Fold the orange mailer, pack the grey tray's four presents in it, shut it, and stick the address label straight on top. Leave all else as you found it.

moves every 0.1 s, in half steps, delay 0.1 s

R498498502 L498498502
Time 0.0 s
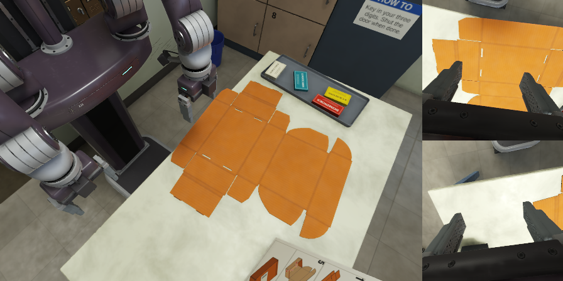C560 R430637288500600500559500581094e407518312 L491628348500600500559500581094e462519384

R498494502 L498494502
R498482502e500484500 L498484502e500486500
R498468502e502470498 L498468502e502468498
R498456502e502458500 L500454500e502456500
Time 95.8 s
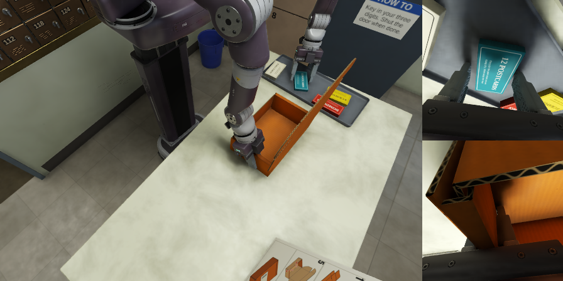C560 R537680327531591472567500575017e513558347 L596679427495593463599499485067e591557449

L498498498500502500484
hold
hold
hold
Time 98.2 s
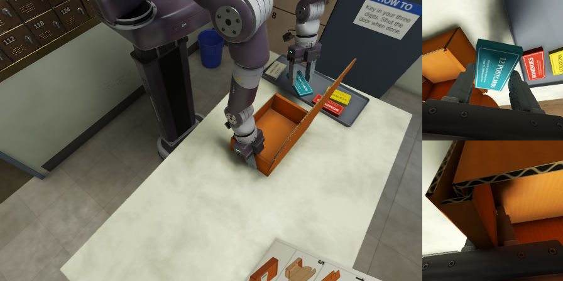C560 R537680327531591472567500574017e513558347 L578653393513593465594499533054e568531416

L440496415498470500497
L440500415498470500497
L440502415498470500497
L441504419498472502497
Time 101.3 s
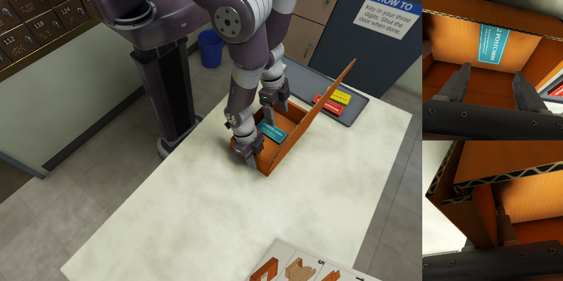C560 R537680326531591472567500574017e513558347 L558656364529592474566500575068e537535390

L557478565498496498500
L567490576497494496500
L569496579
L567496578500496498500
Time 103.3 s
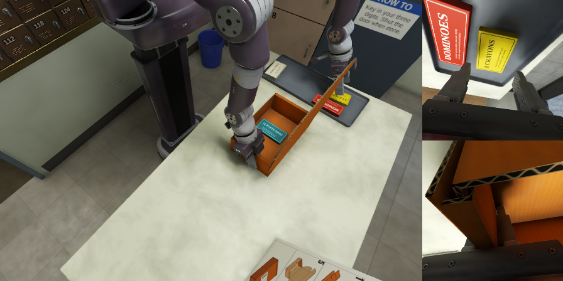C560 R537680327532591472567500575017e513558347 L630668404540588475553500585068e583553429

hold
hold
L497498496
hold
hold
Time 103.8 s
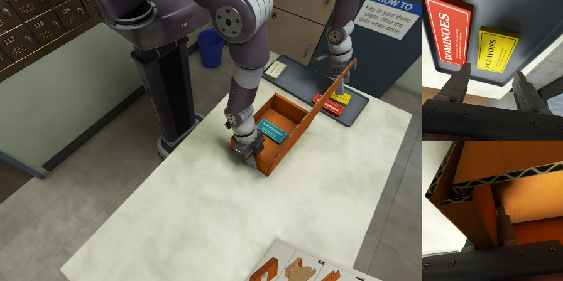C560 R537680327531591472567500575017e513558347 L630668404540588475553500585068e583553428

hold
L500518498500502500500
L502538498
L500546500502502500500
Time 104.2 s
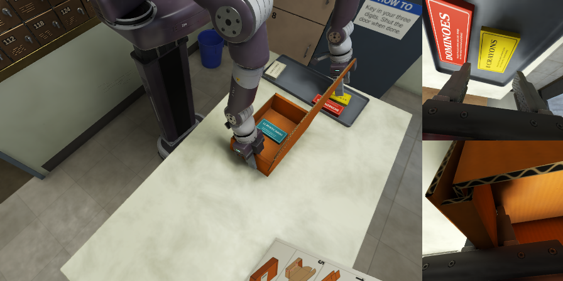C560 R537680327531591472567500575017e513558347 L630671403540588474554500584068e583557428

L498540500
L496526501
L496510501
L498502500
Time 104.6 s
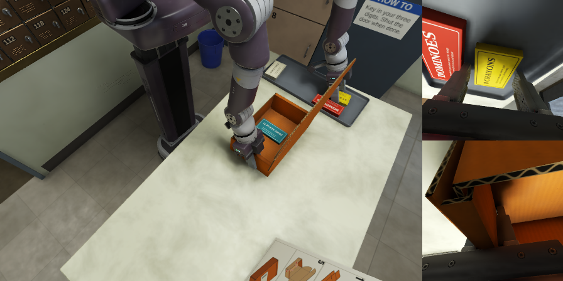C560 R537680327531591472567500575017e513558347 L630679403539588475555499584068e583564428

hold
L498498500
L498496500500500500486
hold
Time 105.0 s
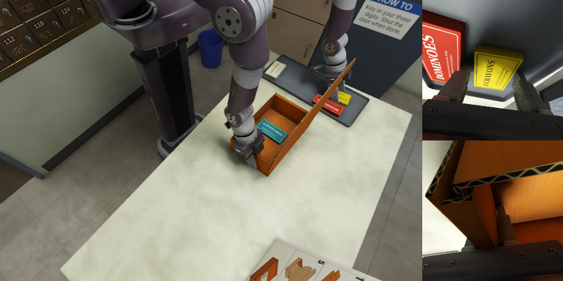C560 R537680327531591472567500575017e513558347 L630679403540588475555499584066e583564428

hold
L498498500500500500495
L498494500
L498474500
L498452500
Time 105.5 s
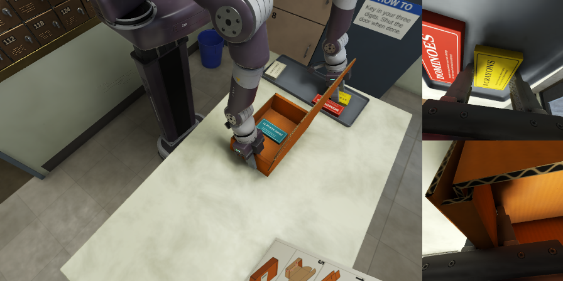C560 R537680327531591472567500575017e513558347 L630678403539588475555500584057e583562428

L498442500
L498446498
L498466498
L498486498
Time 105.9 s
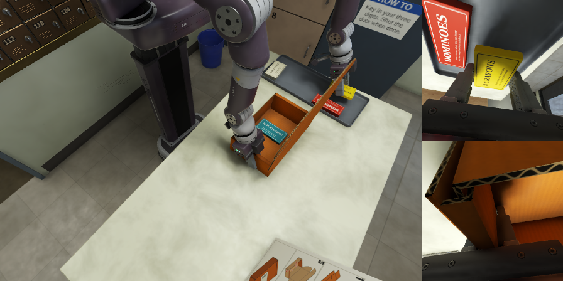C560 R537680327532591472567500575017e513558347 L630667403540588475555499584057e583552428

hold
hold
hold
hold
L496498503
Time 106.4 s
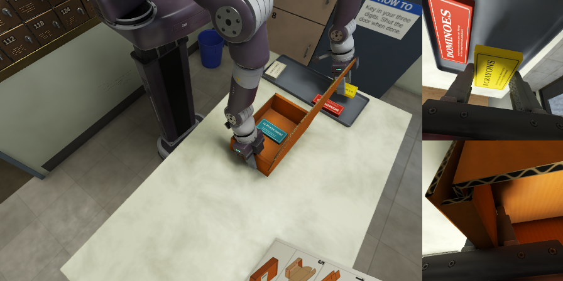C560 R537680327531591472567500575017e513558347 L630667403539588475555500584057e583552428

hold
hold
hold
L469474498500502498500
L439452496500506498500
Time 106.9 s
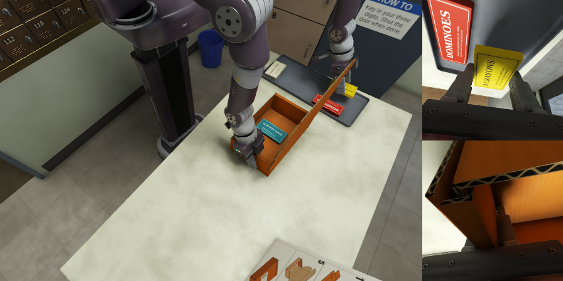C560 R537680327531591472567500575017e513558347 L629667404539588475555500584057e582550428

L414450491500506500500
L398462490498506502500
L393468486
L395472484500504500500
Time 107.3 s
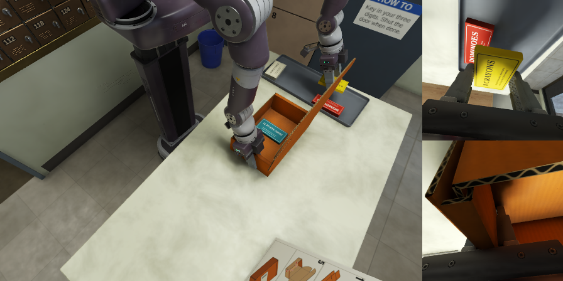C560 R537680327532591472567500575017e513558347 L611658402539588473558500581057e575538424

L398476473500506500500
L402482463
L410488448500504502500
L417494435500506500500
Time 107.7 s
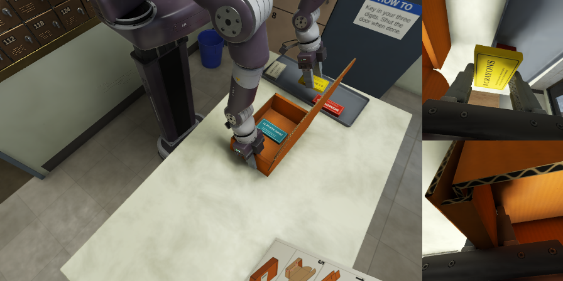C560 R537680327532591472567500575017e513558347 L590653396538588472560500580057e563533413

L419498424498506500500
L423500420498504500500
L424502415498504500500
L424502415498506500500
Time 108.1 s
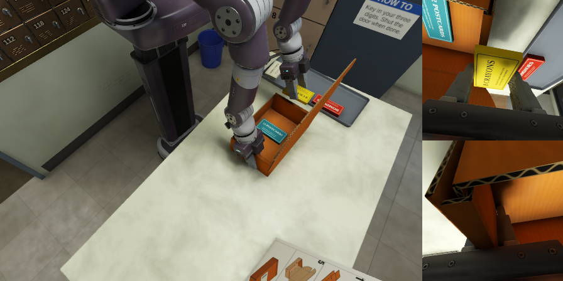C560 R537680327531591472567500574017e513558347 L573653380537588471562500578057e547534399

L429504419498506502500
L434512426500506502500
L452536446e462540457
L472564470498504500500
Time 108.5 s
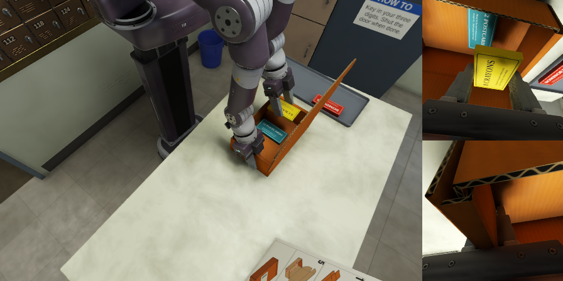C560 R537680327531591472567500574017e513558347 L559656363536588469565500576057e534538389

L488584487498504500500
L496588499
L500564502498502500500
L500532502498502500513
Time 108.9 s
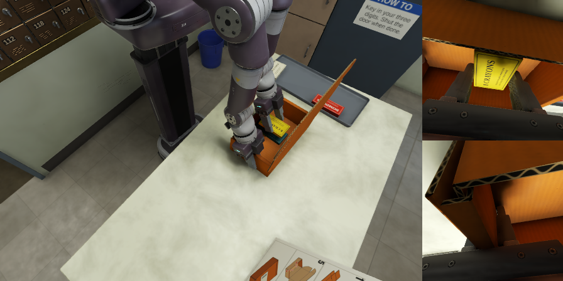C560 R537680326531591472567500574017e513558347 L556673361535588469567500575057e534555386

L500512502
L500502502
hold
hold
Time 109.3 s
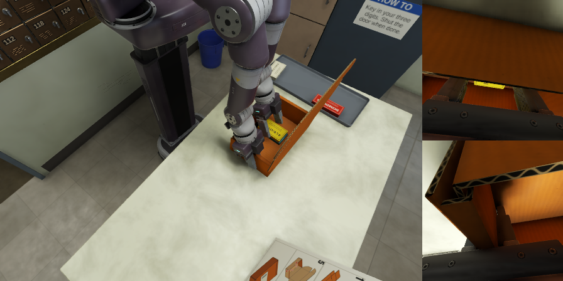C560 R537680326531591472567500574017e513558347 L556676361535588468567500574070e534557387

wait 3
L500498502
hold
hold
L500500502
hold
L498492502
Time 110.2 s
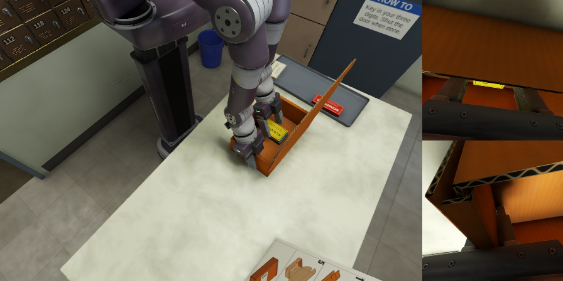C560 R537680326531591472567500574017e513558347 L557676361535588468567500574070e534557387

L498452502
L500414502
L507402507
L517414520500498500487
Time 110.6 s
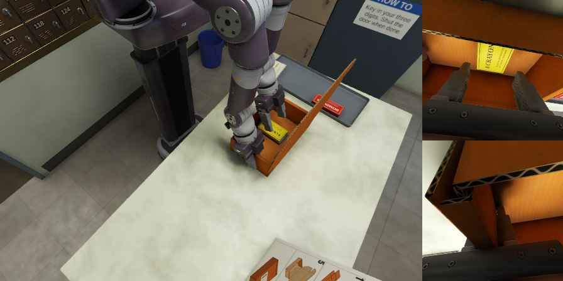C560 R537680326531591472567500574017e513558347 L557662361535588467567501574070e535543388

L538442543
L557470565502498500489
L567488580
L570494585500498500489
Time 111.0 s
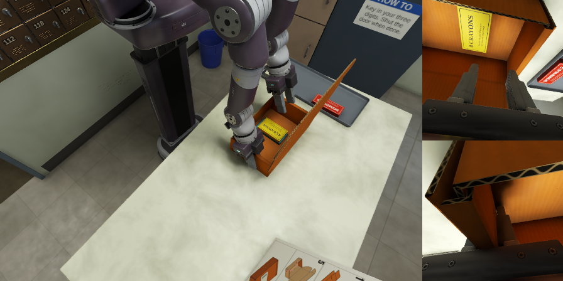C560 R537680326531591472567500574017e513558347 L568654373535588468567500574046e545534397

L572496585
L572496583500498500489
L571500575
L573508563502498498500
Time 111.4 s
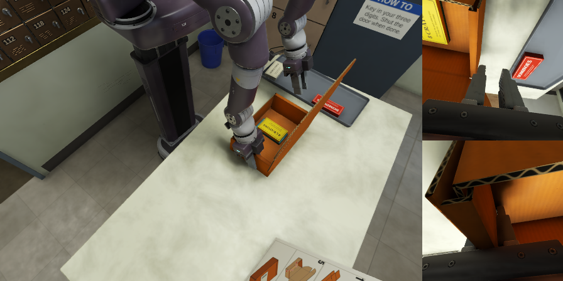C560 R537680326531591472567500574017e513558347 L584653391535588468566501575024e562534411

L576518542
L576526522
L575536504502496500500
L577544490500496500497
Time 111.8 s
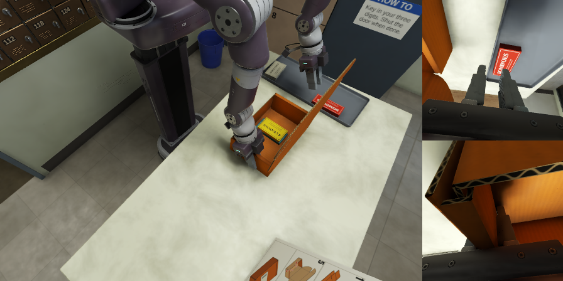C560 R537680327531591472567500575017e513558347 L600659396535588469565500576024e573540419

L580548479
L573546476
L546528484502498498500
hold
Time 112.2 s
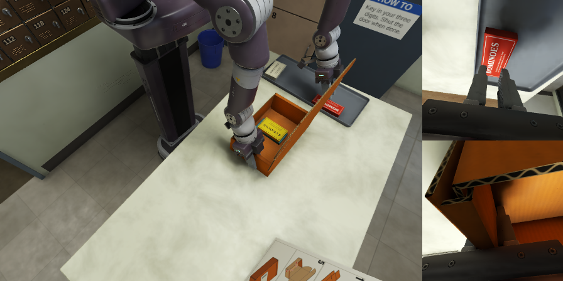C560 R537680327531591472567500575017e513558347 L615669392536588470564500577021e578551420

hold
hold
hold
hold
L498500498
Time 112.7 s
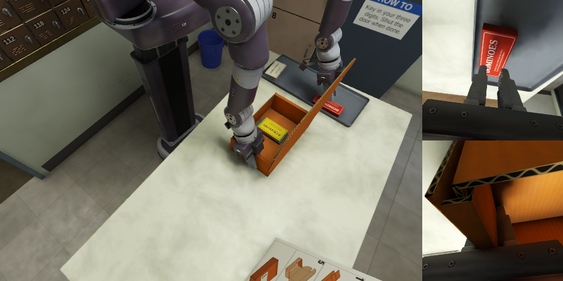C560 R537680327531591472567500575017e513558347 L615668392536588470564500577021e577551419

L497498496
hold
hold
hold
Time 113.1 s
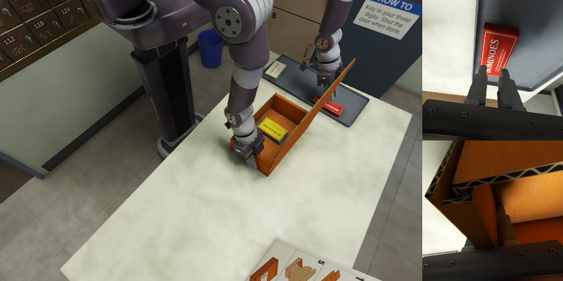C560 R537680327531591472567500575017e513558347 L615668392536588470564499577021e577551419

L502520498498502500500
L505540495
L504534497
L500518500
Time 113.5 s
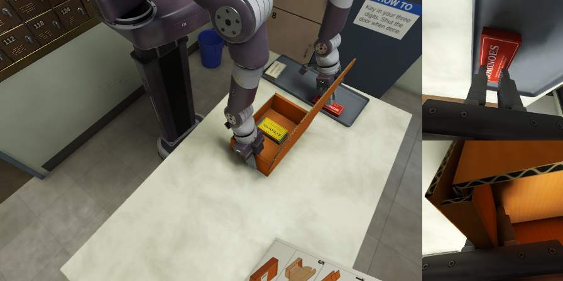C560 R537680327531591472567500575017e513558347 L616674391536588469565500576021e578557419

L498504500
hold
hold
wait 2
L498500500
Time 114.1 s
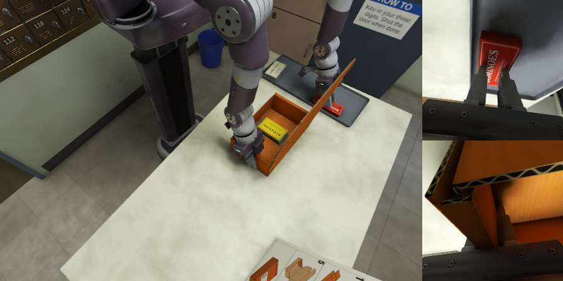C560 R537680327531591472567500575017e513558347 L616675391536588469565500576021e578558419

L502500502
L509500507
L517500510
L520500511
L520498511
